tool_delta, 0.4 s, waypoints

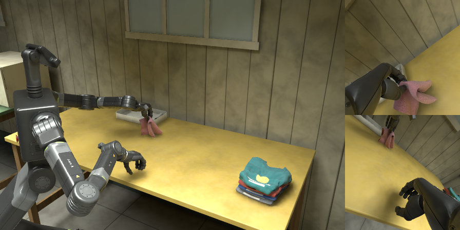R -200 858 1348, 10 98 14, 61 -17 77, 30, tips 15 24 125, 21 69 126, 4 69 125, -12 70 121, -27 72 109. L -159 791 1813, 16 95 27, -48 32 -82, 0, tips 14 -43 122, 23 -58 126, 4 -59 127, -12 -50 122, -28 -51 109. Base. Camera 905, -1 39 92, 100 2 0

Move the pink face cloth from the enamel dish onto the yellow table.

R500500500500500500499t500501499i500500500m500500500r500500500l500499500 L497578518495500500499t506466479i497525488m501517492r500501500l500500500 B500500500
